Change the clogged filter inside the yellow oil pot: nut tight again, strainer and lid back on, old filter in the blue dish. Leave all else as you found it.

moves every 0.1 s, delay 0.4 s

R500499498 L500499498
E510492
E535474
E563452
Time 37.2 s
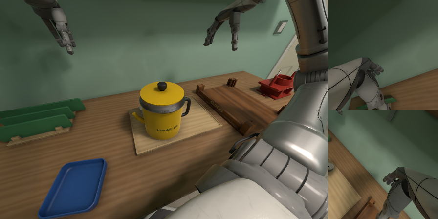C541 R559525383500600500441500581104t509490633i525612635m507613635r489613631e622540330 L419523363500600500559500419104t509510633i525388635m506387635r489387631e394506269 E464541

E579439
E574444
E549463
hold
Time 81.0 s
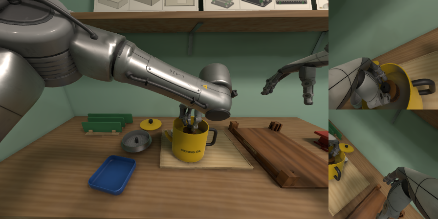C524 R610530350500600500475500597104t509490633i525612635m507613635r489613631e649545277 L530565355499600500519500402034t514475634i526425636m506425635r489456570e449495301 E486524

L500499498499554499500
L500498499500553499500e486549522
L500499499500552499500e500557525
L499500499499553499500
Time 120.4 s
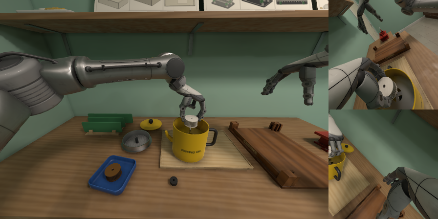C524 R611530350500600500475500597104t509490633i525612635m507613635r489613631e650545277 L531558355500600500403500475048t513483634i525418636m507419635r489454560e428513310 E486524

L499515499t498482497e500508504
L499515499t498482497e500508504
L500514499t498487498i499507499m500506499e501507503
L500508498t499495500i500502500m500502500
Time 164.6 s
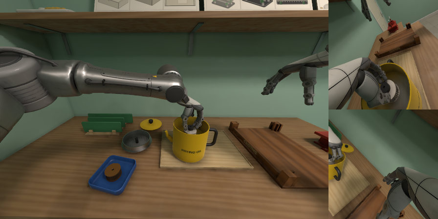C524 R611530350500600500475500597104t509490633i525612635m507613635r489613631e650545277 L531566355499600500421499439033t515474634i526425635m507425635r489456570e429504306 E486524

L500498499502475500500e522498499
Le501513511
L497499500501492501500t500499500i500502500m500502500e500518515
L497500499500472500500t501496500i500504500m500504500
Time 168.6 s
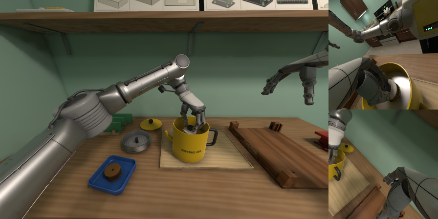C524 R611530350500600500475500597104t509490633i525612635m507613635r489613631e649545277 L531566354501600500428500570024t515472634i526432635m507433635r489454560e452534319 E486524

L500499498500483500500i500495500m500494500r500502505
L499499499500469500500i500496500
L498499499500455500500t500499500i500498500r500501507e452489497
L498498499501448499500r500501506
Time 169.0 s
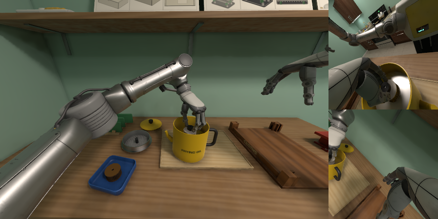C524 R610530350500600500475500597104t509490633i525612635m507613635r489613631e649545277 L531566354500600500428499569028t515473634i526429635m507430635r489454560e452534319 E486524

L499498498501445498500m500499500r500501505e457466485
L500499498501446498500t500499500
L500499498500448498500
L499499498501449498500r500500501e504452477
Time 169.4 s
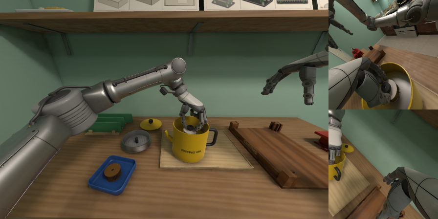C524 R611530350500600500475500597104t509490633i525612635m507613635r489613631e650545277 L531566355498600501401498516034t514475634i526425635m507425635r489456568e434529317 E486524

L498499499501449499500
L499499498501448499500
L499499499501446499500e540469484
L499499500501452500500
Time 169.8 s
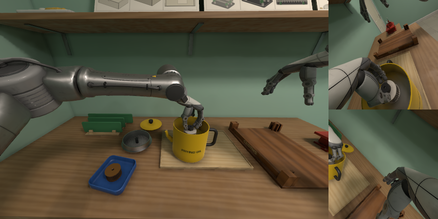C524 R611530350500600500475500597104t509490633i525612635m507613635r489613631e650545277 L531566355499600500419499441033t515474634i526425635m507425635r489457571e428509308 E486524

L499499499502472501500e525497499
Le505514510
L497500499500493500500t500498500i500502500m500501500e502516512
L498500499500475500500t501495500i500505500m500504500
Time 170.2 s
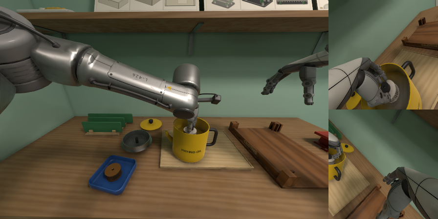C524 R611530350500600500475500597104t509490633i525612635m507613635r489613631e649545277 L531566355501600499481500402033t515474634i526425635m507425635r489457571e442496301 E486524

L500499498500458500500t501495500
L502498498501459501500t500500499i500505500m500504500
L500499498501470501500t500501499i500505500m500504500
L497499499500484501500t500501500i500505500m500504500
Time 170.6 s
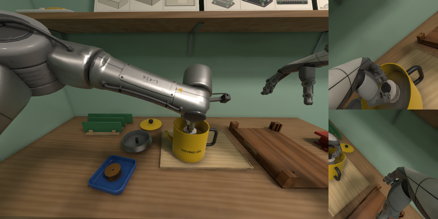C524 R611530350500600500475500597104t509490633i525612635m507613635r489613631e650545277 L531566355501600500505500400030t515473634i526427635m507426635r489457571e446499304 E486524

L497499499t500501500i500501500m499500500
Lt500495499i499502499m500501499r500500499
Lt501490498i499504498m500503498r500500497
Lt500494499i499503499m500502499
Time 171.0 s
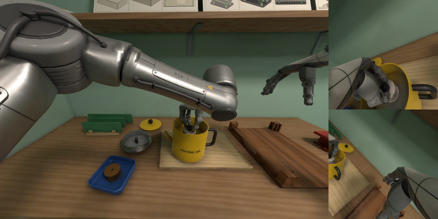C524 R610531350500600500475500597104t509490633i525612635m507613635r489613631e649545277 L530566355500600500548500412025t515472634i526433636m507431635r489457571e458498302 E486524

Lt500495499i499504499m500502500r500500497
L499499499500506500500t500491498i499506498m500503499r500500497
L500499499500516500500t501486496i499509497m500506498r500500497e487500502
L500499499500527500500t501486496r500500497
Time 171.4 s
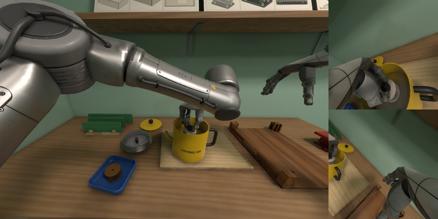C524 R610531350500600500475500597104t509490633i525612635m507613635r489613631e649545277 L530566355500600500549500413022t515470634i526433635m507432634r489457569e459498302 E486524

L500499499500538499500t500486497r500499497
L500499499500545499500t500485496m499506498r500499497
L500499499500546499500t501483495i498510497m499507497r500499497e457518511
L500499499500546499500t501480494i498511497m500508497r500499498
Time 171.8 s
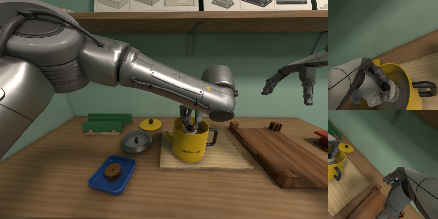C524 R610530350500600500475500597104t509490633i525612635m507613635r489613631e649545277 L531566355499600500528501404020t515470633i526434635m507433634r489457565e453498303 E486524

L500500499500546499500t501479494
L500500499500546499500t501479493r500498499
L500500498499547500500t501479493
L500500499499546500500t501479493
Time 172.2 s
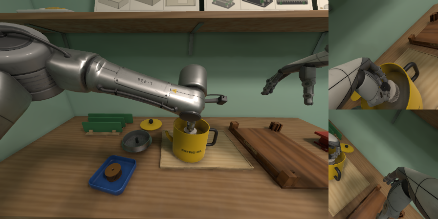C524 R611530350500600500475500597104t509490633i525612635m507613635r489613631e650545277 L531566355499600501461500408020t515470634i525434635m506434634r489455561e435505307 E486524

L500500499499546499500t501479494
L500500498499545499500t501479494
L500500498499542500500t501479494
L500500498499537501500t500479493e528524511
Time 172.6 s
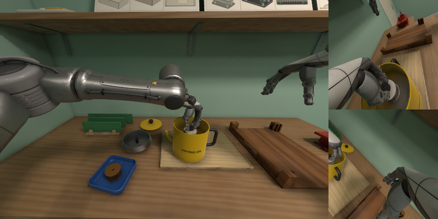C524 R611530350500600500475500597104t509490633i525612635m507613635r489613631e650545277 L531566355499600501411500454020t515470634i526434635m507434634r489453560e426517312 E486524

L500500497499532501500t500479494i498512496
L500500496499526500500t500480494m499505498
L499500496499521500500t500479494i498514495
L500500496499513501500t500479494m500505498
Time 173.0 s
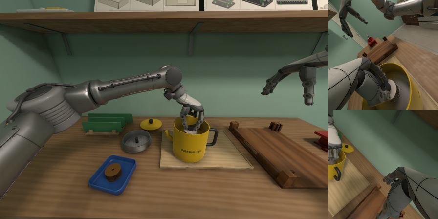C524 R611530350500600500475500597104t509490633i525612635m507613635r489613631e650545277 L531566355500600502401500514019t515469634i526433636m507435634r489453560e432531317 E486524

L500500497499506501500t500480494
L500500497t500479494i498512496
Lt500479494
Lt499480494
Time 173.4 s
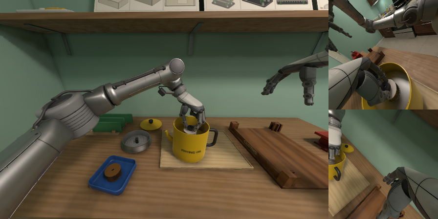C524 R611530350500600500475500597104t509490633i525612635m507613635r489613631e650545277 L531566355501600501410500543019t515469634i525433635m506435634r489453560e441535319 E486524

Lt500490497i499506498m500502499
L500500497500500501500t500501500i501500500m500501500
Li500499500m500499500
hold
Lt500499500i500498500m500499500
Lt500500499i500498500m500498500
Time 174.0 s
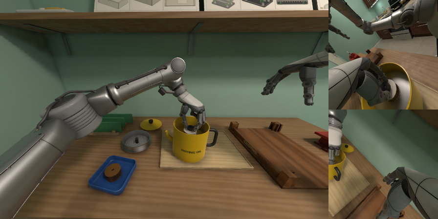C524 R611530350500600500475500597104t509490633i525612635m507613635r489613631e650545277 L531566355500600500410500544020t515470634i525433635m506435634r489453560e441535319 E486524

Lt499504499i500494500m500493500r500501501
L499499499t499504500i500493500m500492501r500502505
Lm501494501r500501506
L499491499t500500501r500501506
L499479498i500501500r500502506e507487497
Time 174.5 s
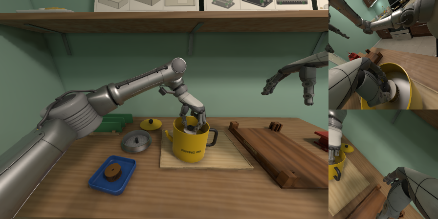C524 R611531350500600500475500597104t509490633i525612635m507613635r489613631e650545277 L531567354500600500410499544025t515473634i526431635m506433634r489453560e441535319 E486524

L494472499t501495500i500503500m500502500e504482495
L485470502500498500500t501494499
L471477505500495500500t501487498i499505499m500505499r500499498
L457488509500493500500t500499500i500501500m500500501r500500501
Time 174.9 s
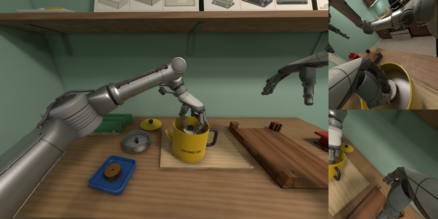C524 R611531350500600500475500597104t509490633i525612635m507613635r489613631e650545277 L531564355500600500410499544036t514476634i526425635m507425635r489455568e442532318 E486524

L449499512500492500500t500494499i500504499m500503499r500500499
L448504512500492500500t499505501i501498501m500499501r500500502e460506495
L449509511500492500500i500498500m500499500r500500501e460507493
L451512511500491500500e462509492
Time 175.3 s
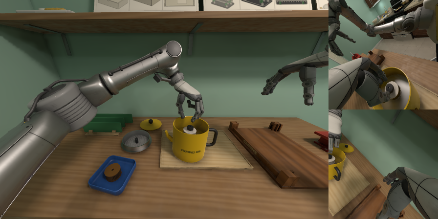C524 R610531350500600500475500597104t509490633i525612635m507613635r489613631e649545277 L525554356500600501409499541025t515469633i525428635m507428635r489457570e438528317 E486524

L451516511500491500500i500499500e464512492
L451519511500491500500e466515492
L454522510500491500500e468514490
L455525510500491500500
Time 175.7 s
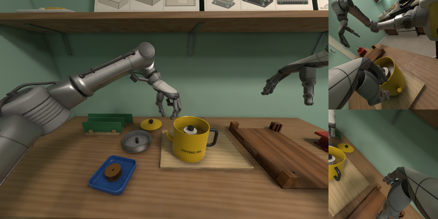C524 R611530350500600500475500597104t509490633i525612635m507613635r489613631e650545277 L501557362500600501404500528027t515471634i525428635m507428635r489457571e415531314 E486524

L458530509500491500500
L463535508500492500500
L472536506500494501500
L483535503500495501500
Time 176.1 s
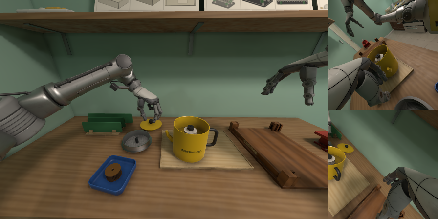C524 R611530350500600500475500597104t509490633i525612635m507613635r489613631e650545277 L483564367500600501401500516028t515471634i526427635m507427635r489457571e403536310 E486524

L491525501500497500500e493511497
L497510499500499500500e499504500
Le501500500
hold
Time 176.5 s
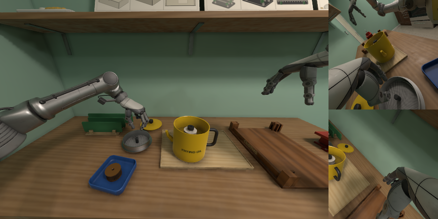C524 R611530350500600500475500597104t509490633i525612635m507613635r489613631e650545277 L467581371500600500400500503028t515471634i526427635m507427635r489457571e391547305 E486524

L499499499
L498504499
L499512498
L499517498
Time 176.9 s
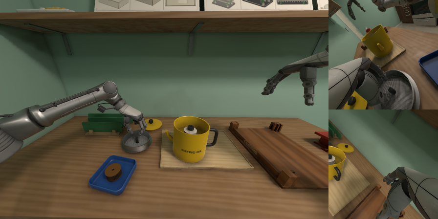C524 R611530350500600500475500597104t509490633i525612635m507613635r489613631e650545277 L465585371500600500400500501028t515471634i526427635m507427635r489457571e390547304 E486524

L499518499t500499500
L500517499t501496500i500504500m500503500
L500517498t501495500i500507500m500507500
L499512498t501495500i500505500
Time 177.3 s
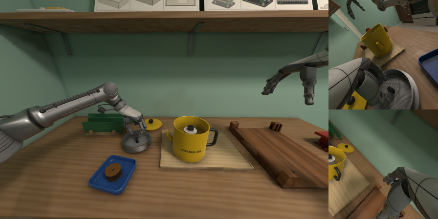C524 R611530350500600500475500597104t509490633i525612635m507613635r489613631e650545277 L465589371500600500400500502028t515471634i526427635m507427635r489457571e389550304 E486524

L499505499t501496500i500505500m500505500
Lt501496500i500505500m500504500
Lt501496500i500504500
Lt500496499i499502499m500502499r500500499
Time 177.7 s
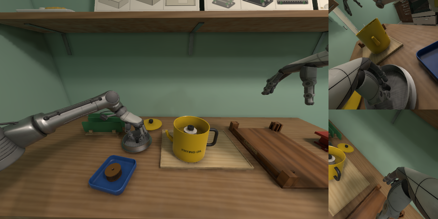C524 R611530350500600500475500597104t509490633i525612635m507613635r489613631e650545277 L465596371500600500400500502021t515468634i526431636m507431635r489457571e389553304 E486524

Lt501488495i499505497m499505497r500500497
Lt501488495
Lt501488496i499506498m500505498r500500497
Lt501481493i498510496m500508496r500500497
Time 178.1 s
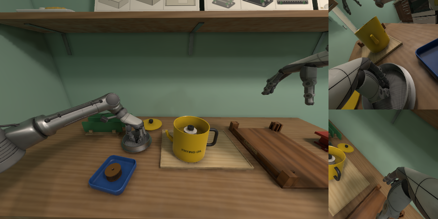C524 R611530350500600500475500597104t509490633i525612635m507613635r489613631e650545277 L465598371500600500400500502011t516463634i526437636m507436635r489457571e389554304 E486524

Lt502476490i497513495m500511495r500500497
Lt502476490r500500497
L499498498t502476490i497513495m499512494r500499497
Lt501477491m499511495r500499497
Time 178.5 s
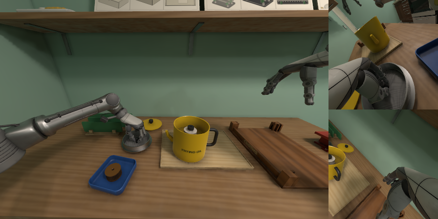C524 R611530350500600500475500597104t509490633i525612635m507613635r489613631e650545277 L465598371500600500400500502007t517461633i526437635m506438634r489457568e389554304 E486524

Lt501479491i498512496r500499497
Lt501480492m500510496r500499498
Lt500481493
L500497498t500483493i498510496m500508496r500498499
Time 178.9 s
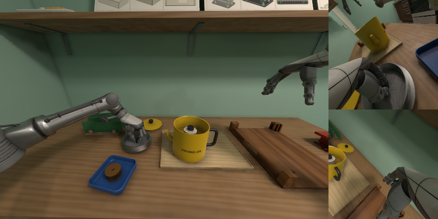C524 R611530350500600500475500597104t509490633i525612635m507613635r489613631e650545277 L465597371500600500400500502006t517460633i525437635m506438634r489456563e389554304 E486524

L500488498500499500500t500485495i498509497
L501476498500498500500t499486495i499508497m500506497
L504461497500496500500t499487495e503477500
L509450496500494500500t499486495e506470501
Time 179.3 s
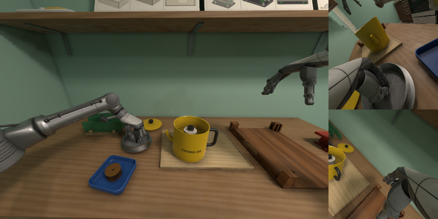C524 R611530350500600500475500597104t509490633i525612635m507613635r489613631e650545277 L465597371500600500400500501006t517460633i525437635m506438634r489455561e389554304 E486524

L516446494501492500500t499485494m500507497e508469501
L522449492500491500500t499482493i498509497m500508496e511471502
L529454491500491500500t499482493i498510497e514471502
L535459490500490499500t500481493m500510496e518471504
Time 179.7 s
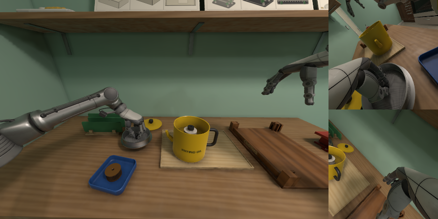C524 R611530350500600500475500597104t509490633i525612635m507613635r489613631e650545277 L467586370500600500400500497007t517461633i526438635m506438634r489453560e390545304 E486524

L540464488500490499500t499481493i497511496
L543468487501490500500t499482493i497510496m499509496
L547474486501490500500t499484494i498509497m499508496
L549479486500490499500t499486495i498508497m499507496e529476505
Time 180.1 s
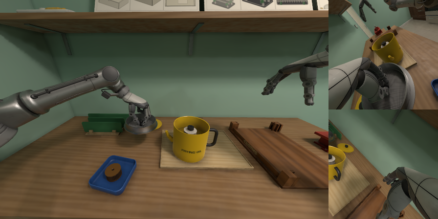C524 R611530350500600500475500597104t509490633i525612635m507613635r489613631e650545277 L478565367499600500401499484006t517460633i526438635m507438634r489453560e395532304 E486524

L551483485500490499500t498487496m500506497
L551487485501491499500t498488496i498507497
L552493485501492499500t498487496
L550499485501492499500t498487496
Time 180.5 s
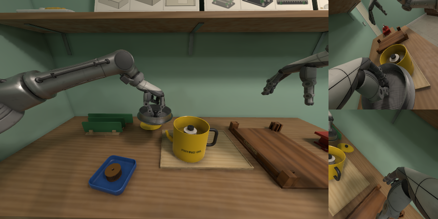C524 R611530350500600500475500597104t509490633i525612635m507613635r489613631e650545277 L497553362499600500405499469006t517460633i526438635m506438635r489453560e406521307 E486524

L541506488501494500500t498487496i499507498e531491504
L528509491500496500500t498486495e522495503
L513506495500498499500t498487495
Lt498488496
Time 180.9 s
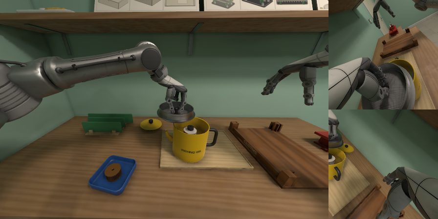C524 R611530350500600500475500597104t509490633i525612635m507613635r489613631e650545277 L520548357500600500410500456007t517461634i525438635m506438634r489453560e421513309 E486524

Lt497489497i498506498m500505498
Lt497489497
L500500498t497489496
L500505499t497491496m500504498
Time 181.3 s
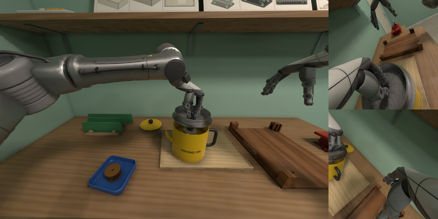C524 R610531350500600500475500597104t509490633i525612635m507613635r489613631e649545277 L530552354499600500413499451007t517461634i526438635m506438635r489453560e426512309 E486524

L499510499t497492497i499504498
L498512499t497492497i499505498
L498512499t497487496i499507498m500505498
L499512499t498484494i499509497m500507497
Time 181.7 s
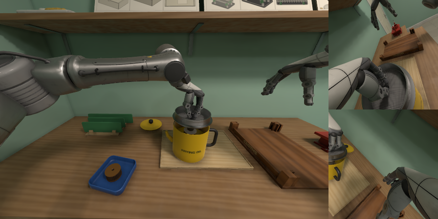C524 R611531350500600500475500597104t509490633i525612635m507613635r489613631e650545277 L530552354500600500413500451007t517461634i525438635m507438635r489453560e426513310 E486524

L500512498t498488496i499506498m500505498
L499507499t499497499i499501499m500502499
L499501499500499500500t500501500i499499500m499500500
Lt500501500i499499500m500499500
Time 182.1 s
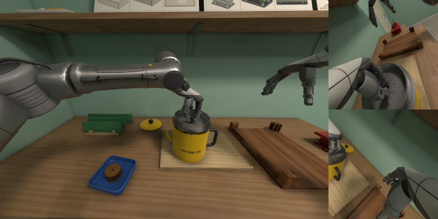C524 R611531350500600500475500597104t509490633i525612635m507613635r489613631e650545277 L530558354500600500413500451007t517461633i526438635m507438635r489453560e425516311 E486524

Lt500501500i500499500m500499500
Lt500501500i500499500m500499500
Lt499503500i500496500m500496500
Lt499506500i500493500m500493500r500502503
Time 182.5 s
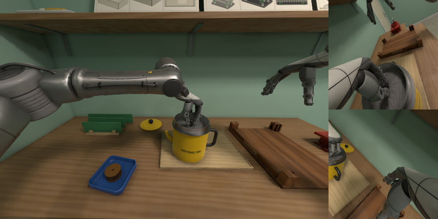C524 R611531350500600500475500597104t509490633i525612635m507613635r489613631e650545277 L530561355500600500413500451010t516463634i526437635m506437635r489453560e425517311 E486524

Lr500503507
Li500498500r500503507
L499495498r500501506
L499484498r500500504
L498472500t499503500i500497500m500497500r500500503e505488495
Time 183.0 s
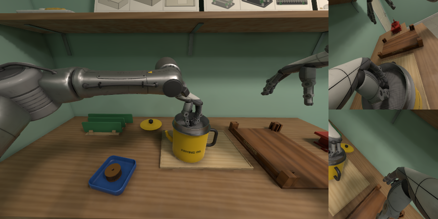C524 R611531350500600500475500597104t509490633i525612635m507613635r489613631e650545277 L530561355500600500413500451018t516466634i525432635m506433635r489454561e425517311 E486524

L495466504501498500500t499507500i500493500m500493500e506484493
L489468511501496500500t499508500i500491500m500492500
L478481524500495500500
L470495534500493500500
